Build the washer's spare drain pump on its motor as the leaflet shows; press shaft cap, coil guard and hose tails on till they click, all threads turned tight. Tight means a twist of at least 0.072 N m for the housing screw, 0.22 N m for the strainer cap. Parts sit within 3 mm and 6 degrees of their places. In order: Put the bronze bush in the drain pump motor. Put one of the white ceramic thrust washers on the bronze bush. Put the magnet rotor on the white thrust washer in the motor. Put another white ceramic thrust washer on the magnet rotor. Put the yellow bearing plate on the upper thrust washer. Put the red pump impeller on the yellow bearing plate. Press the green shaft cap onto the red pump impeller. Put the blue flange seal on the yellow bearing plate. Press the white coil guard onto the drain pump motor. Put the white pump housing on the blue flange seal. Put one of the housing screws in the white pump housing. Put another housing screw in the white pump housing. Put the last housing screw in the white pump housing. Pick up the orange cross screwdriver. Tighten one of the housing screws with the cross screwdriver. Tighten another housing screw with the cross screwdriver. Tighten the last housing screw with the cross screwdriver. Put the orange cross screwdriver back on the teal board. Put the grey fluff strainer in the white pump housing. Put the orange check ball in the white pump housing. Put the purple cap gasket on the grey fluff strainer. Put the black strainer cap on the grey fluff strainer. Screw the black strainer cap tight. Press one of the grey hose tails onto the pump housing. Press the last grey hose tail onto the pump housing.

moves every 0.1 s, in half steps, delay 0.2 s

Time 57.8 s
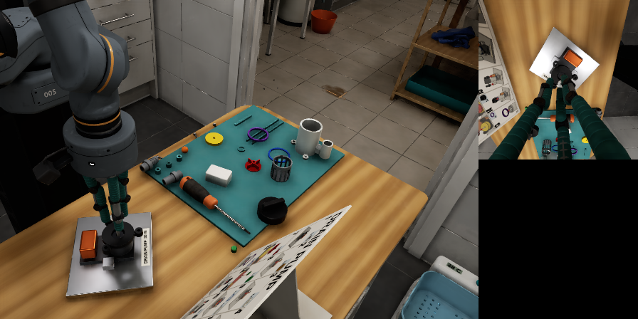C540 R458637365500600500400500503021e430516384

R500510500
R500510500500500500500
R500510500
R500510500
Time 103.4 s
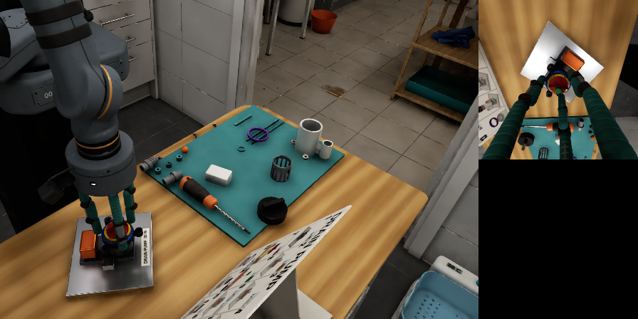C540 R457648367501600501400501503056e434522381

hold
hold
hold
R500482500
R500464502500500500509
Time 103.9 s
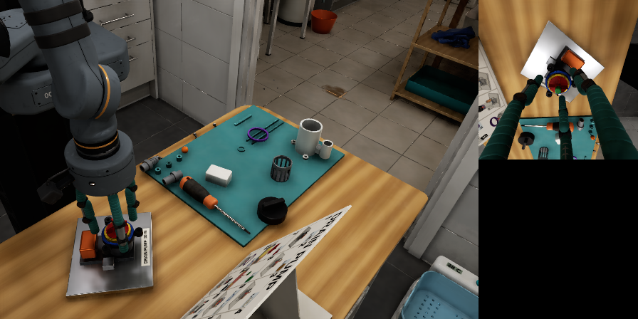C540 R457648367502600501400502503067e434522381

R500454504
R506452508
R520460522500498502500
R536474542500496502500
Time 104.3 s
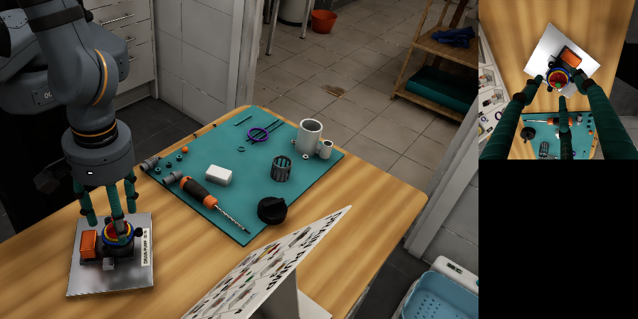C540 R457641367502600501400502503071e430518384

R554488564500494502500
R566500580500494502500
R571508586500494502500
R573512588500494500500
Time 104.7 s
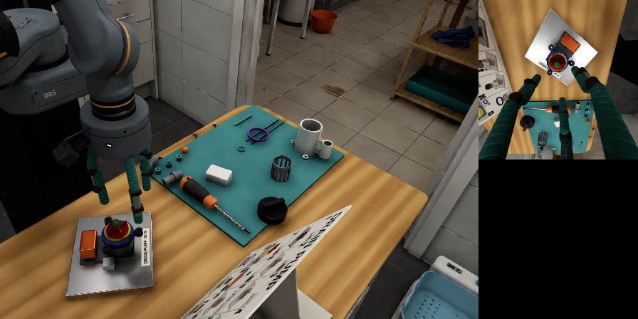C540 R464635376501600500400501500076e432514391

R573514588500492500500
R571516588500492500500
R573520588502494500500
R571522588502494498500
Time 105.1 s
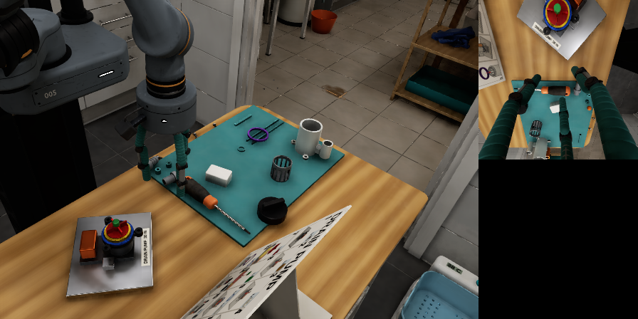C540 R481637395500600499400500495076e446516401

R570526584502492498500e556532546
R564530578500494498500
R550536560500496498500
R538538544502496498500
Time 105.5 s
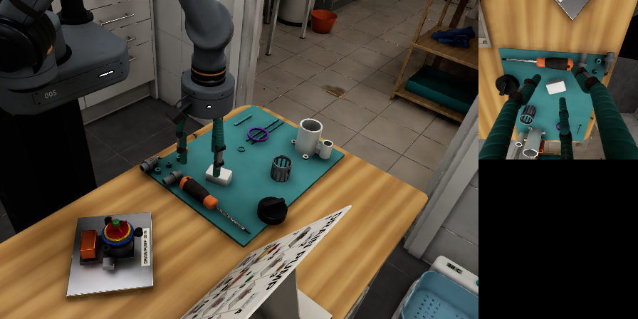C540 R497642414499600500401499490076e461522412

R520534522502496498500
R506526506
R500514500
R500506500
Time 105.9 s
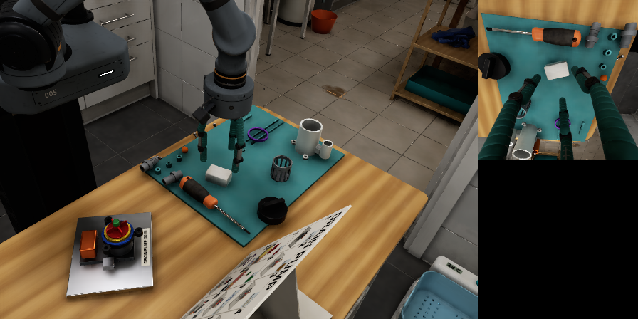C540 R505650424499600499401499487076e471529419

hold
hold
hold
hold
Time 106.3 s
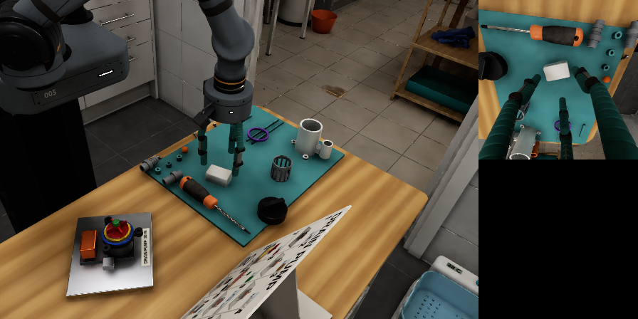C540 R505652425500600500401500487076e472531419

hold
R498510500
R498520500
R498526502
R500526502500498500500
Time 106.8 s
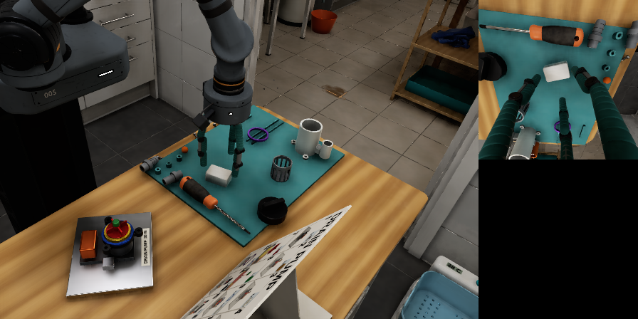C540 R505654424500600500401500487076e472531419

R500518500
R500510500500498500482
R500504500500500500500
R500500500500502500500
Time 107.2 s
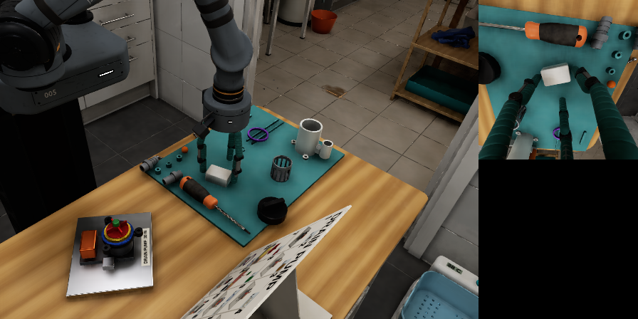C540 R505659425500600500401500486076e474535420

hold
hold
hold
R500500500500500500492
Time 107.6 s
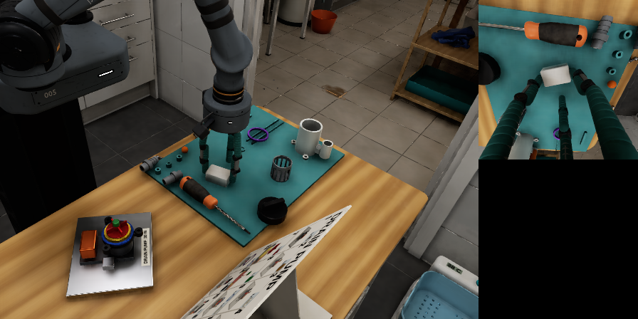C540 R505659425500600500401500486065e475535420

hold
hold
hold
hold
hold
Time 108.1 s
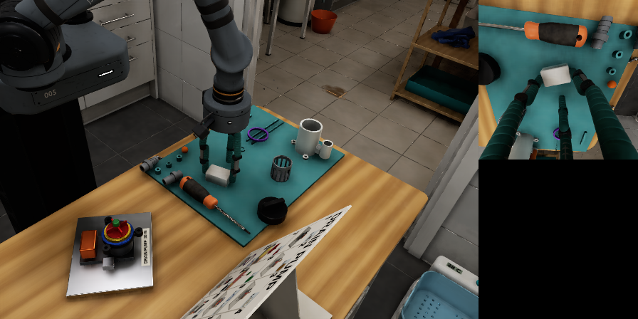C540 R505659425500600500401500486065e475535420

hold
hold
R500484500
R500466498500504500500
R494458496500520500500
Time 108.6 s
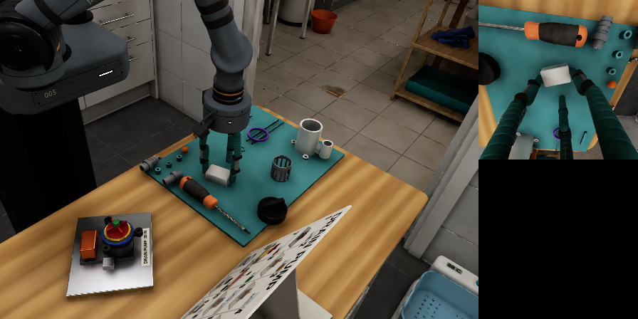C540 R505658425500600500401500486065e475535420

R488460490500538500500
R476460476500560500500
R462460464500578502500
R452464456502586502500
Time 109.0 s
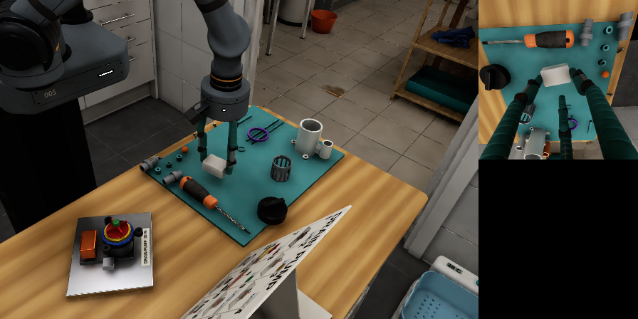C540 R503650423501600500400501507065e470529418

R448468452502588500500
R446470450500590500500
R446472452500590502500
R448476452500590502500
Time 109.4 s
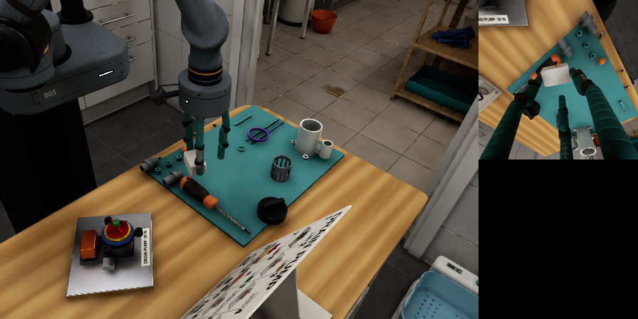C540 R492642413501600500426501567065e458521411

R446476450500590502500
R446478448500588502500
R446478448500590502500
R446480448500590502500
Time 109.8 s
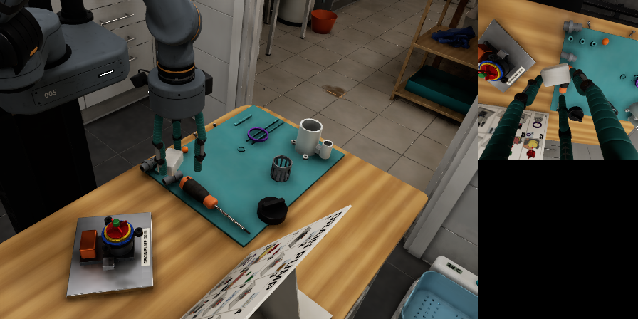C540 R480636402501600500487500599065e446516405

R444482448500588502500
R444484450500588500500
R446484450500590500500e444492482
R444486448500590502500e448496482
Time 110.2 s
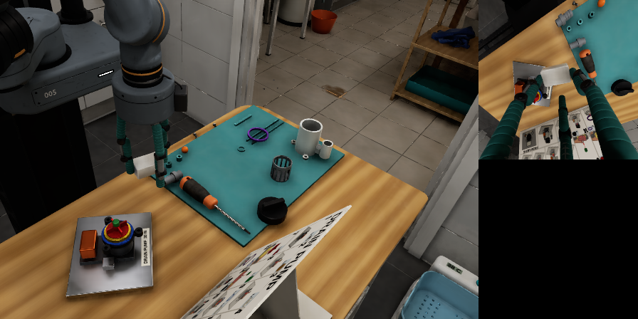C540 R468632391500600500553499585065e434512399

R444490446500588502500
R444494446500590502500
R444498448498590500500
R444506448498588500500
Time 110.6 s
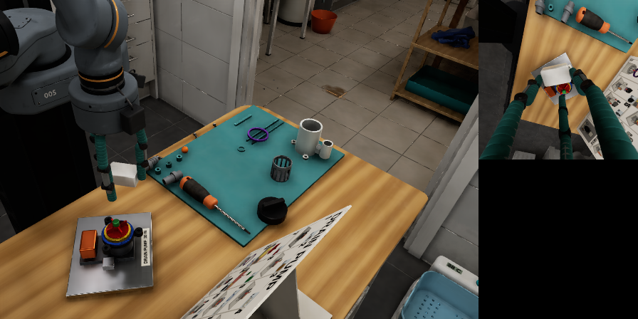C540 R456629379500600501595499531065e422510395

R446514450498588502500
R452528454500586502500
R460540462500582502500
R474546476498570500500e508522466
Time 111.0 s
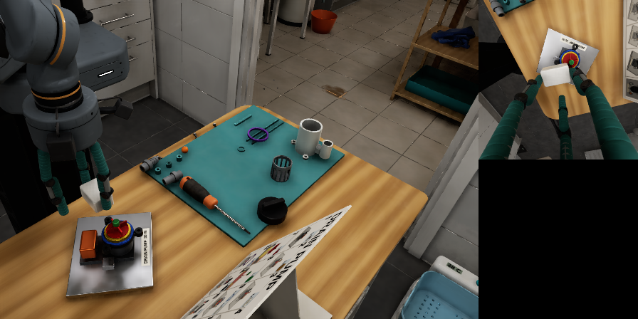C540 R444631368500600500593500464065e416510391

R488546488498554500500e510526472
R496538498498530500500
R500528500
R500516500
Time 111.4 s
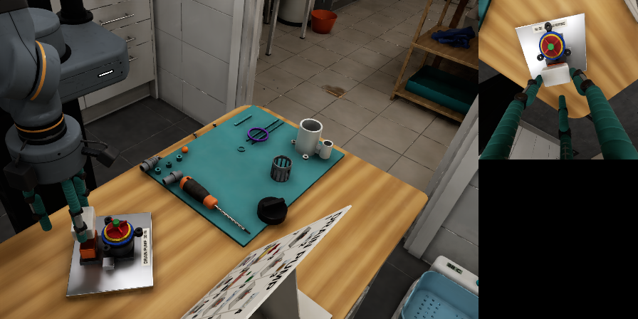C540 R438641363500600500566500425065e418515383

R500506500
hold
hold
hold
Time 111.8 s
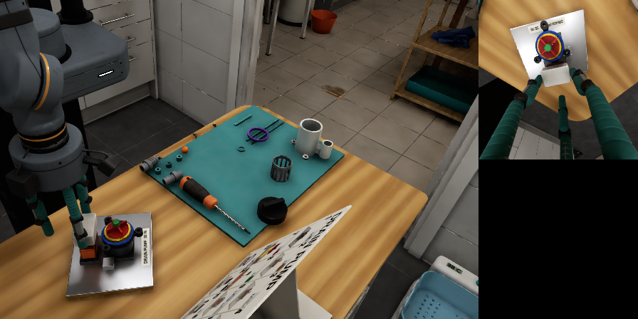C540 R439644363500600500565500424065e420517380

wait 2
R500502500
R500506500
R500510500500500498500
R500512500
R498512500
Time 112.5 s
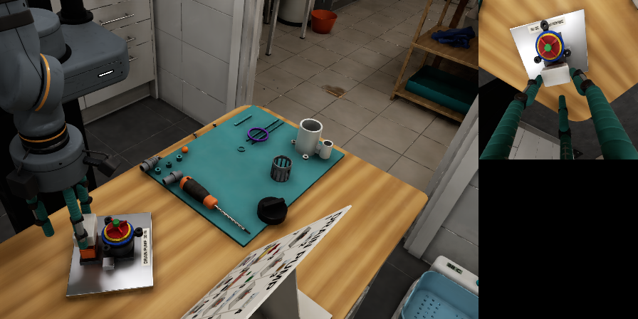C540 R439645363500600500565500424065e420518380

R500510502
R500510502
R500510500
R500510500500500498500
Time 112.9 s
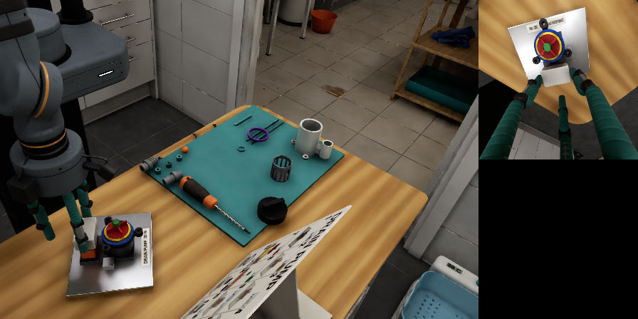C540 R439647363501600500565499424065e422519379

R500510500
R500510500
R500510500
R500510500
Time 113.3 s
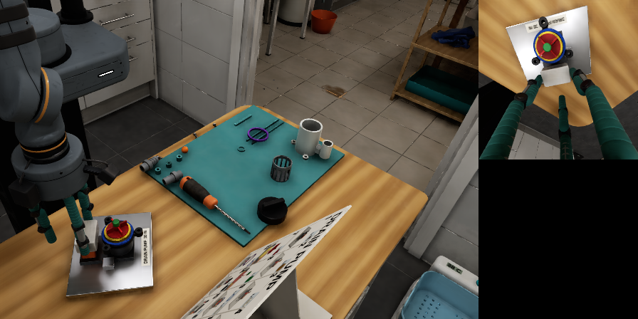C540 R438650364502600500565499424065e423521377

R500510500
R500510498e498510498
R500510500e494512502
R500508502
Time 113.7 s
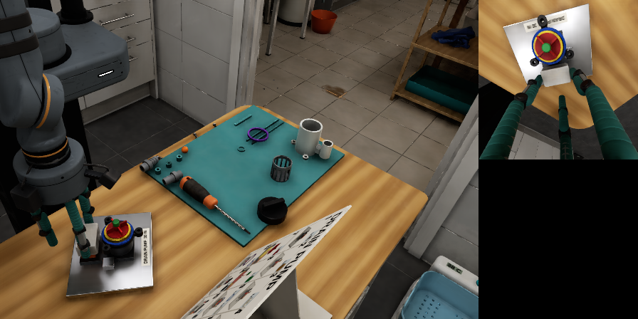C540 R439652364502600500565499424065e424522376

R500508500
R500508500
R500510500
R500514500
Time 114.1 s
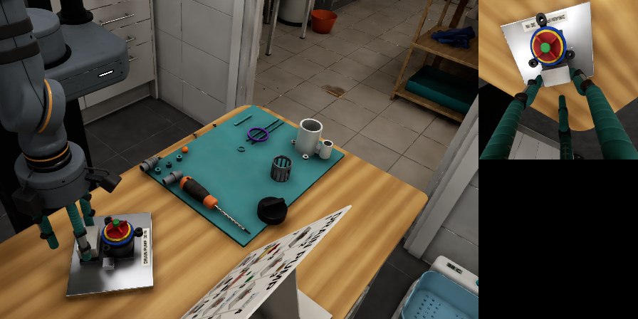C540 R439654364502600500565499424065e424524376

R500518500
hold
hold
R500512500
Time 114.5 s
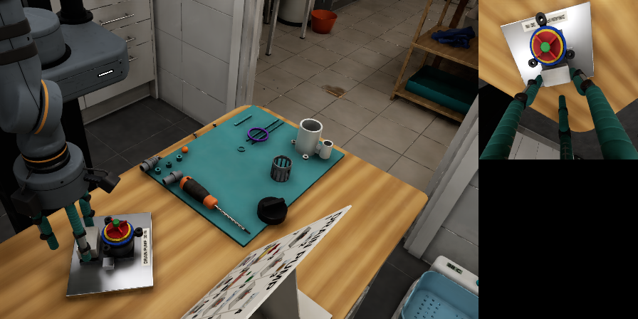C540 R439654363503600500565498424065e423525376

R500506500
R500500500
R500496500
R500494500
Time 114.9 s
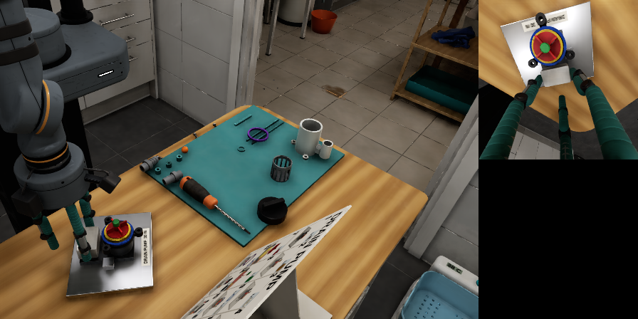C540 R439654363502600500565499424065e423524376

hold
hold
hold
hold
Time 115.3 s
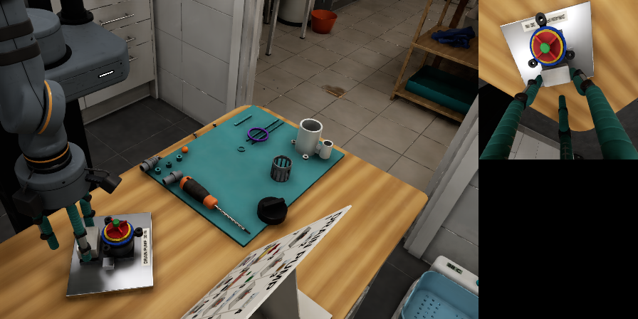C540 R439654363502600500565499424065e424524376

R500500500
hold
hold
hold
R500500500500500500512
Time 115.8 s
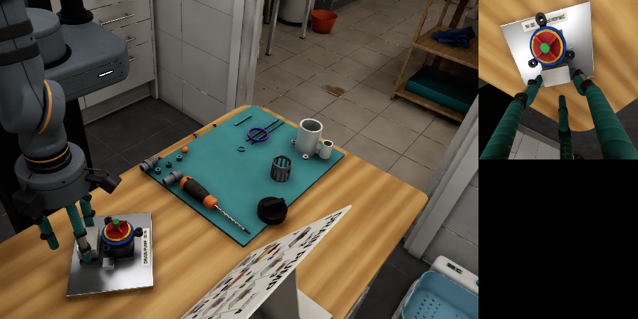C540 R439654363502600500565499424065e424524376

hold
hold
hold
hold
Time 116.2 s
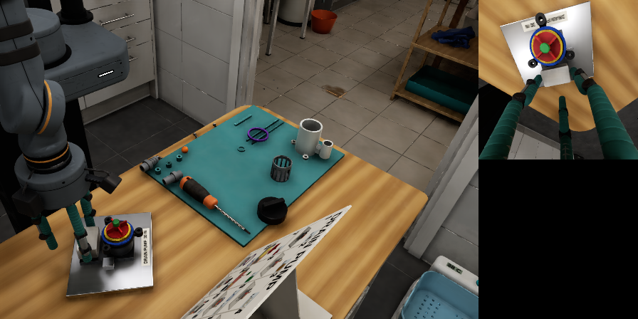C540 R439654363502600500565499424072e424524376

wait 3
R500478500
R500456500500500500493
R504442504500498500500
R514436512500496502500
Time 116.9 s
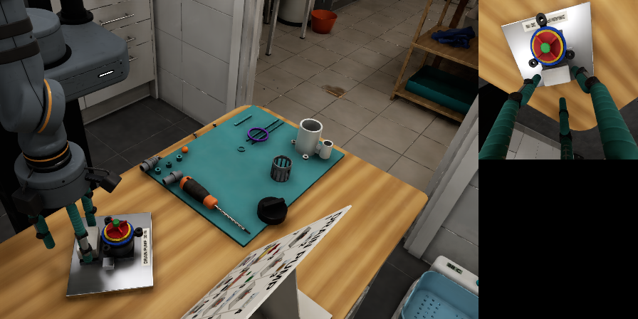C540 R439652363502600500565499424077e423523377

R538436528500496502500
R562442546500494502500
R582454560500494502500
R592466569502494502500
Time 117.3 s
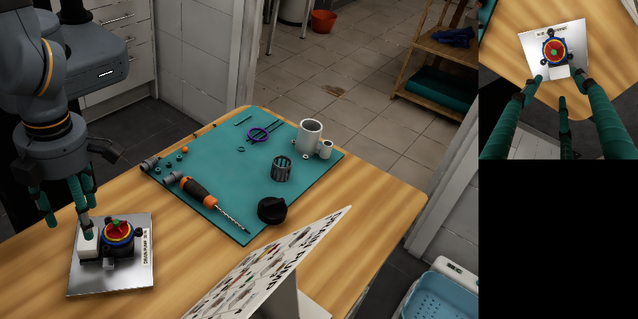C540 R442638366502600500566499425070e418514386

R596474575502492500500
R598480575502492500500
R596486575502494500500
R596490575500494500500
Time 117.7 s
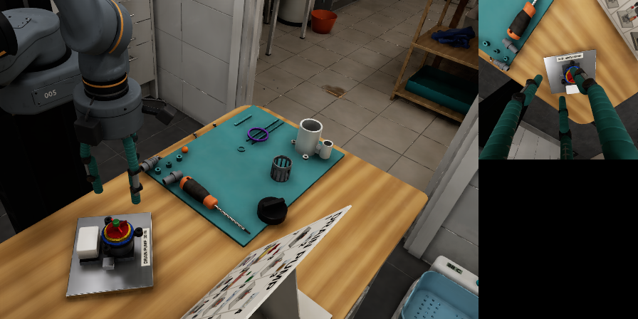C540 R462630381501600499570499429070e426511395

R596494573500492500500
R596496573502492500500
R598498575502494500500e568526532
R598498575500494498500e568530536
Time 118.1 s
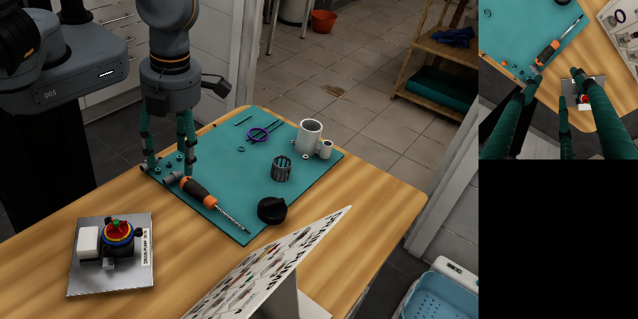C540 R483627397500600499574500432070e441513402

R594500573500492498500e572526540
R598502573502492498500
R598504573502494498500
R596504573500494498500
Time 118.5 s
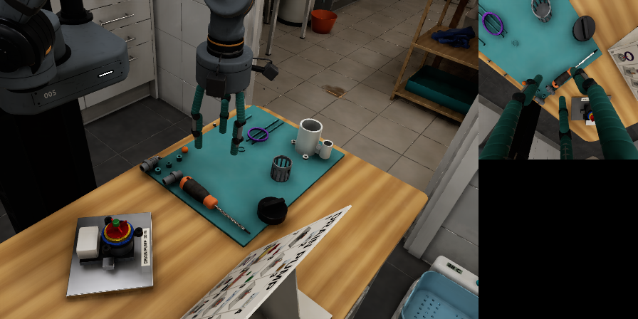C540 R504627413499600499577500436070e457519411

R596506573500492498500
R598508575500492498500
R598510573500494498500
R596512573500494496500
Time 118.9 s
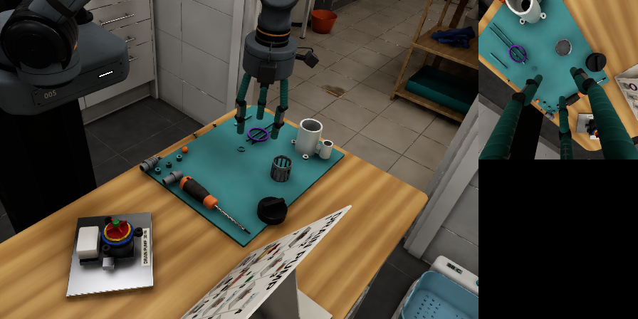C540 R526628429499600500580501440070e475527421

R594514571500494496500
R590518567500494498500
R574524552500494498500
R556528540500494496500
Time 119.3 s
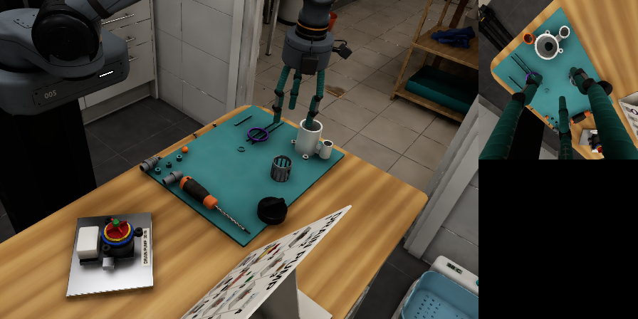C540 R547630445499600500583501444070e493539434

R532526520
R514524506
R506516498
hold
